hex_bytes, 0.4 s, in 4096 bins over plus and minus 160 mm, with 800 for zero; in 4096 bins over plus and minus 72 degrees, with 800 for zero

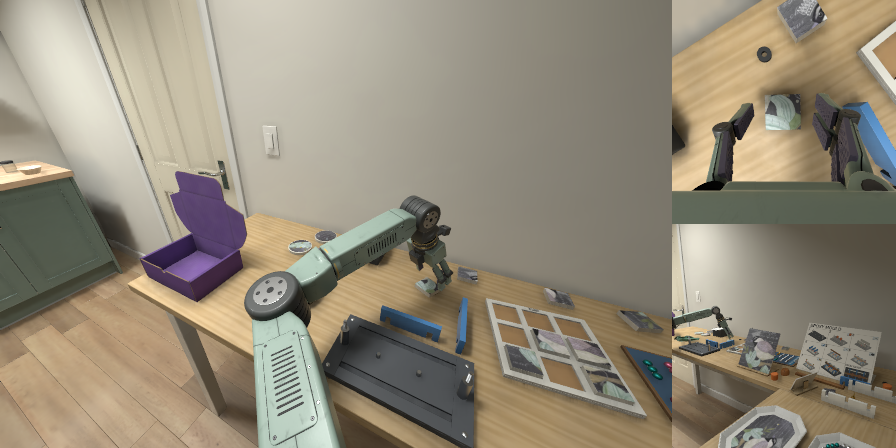R 280 467 560, 36 91 22, 52 0 -85, 76. Base. Camera 527, 0 47 88, 100 0 0

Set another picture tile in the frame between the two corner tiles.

7DF7FF8358048017F25D6800800800
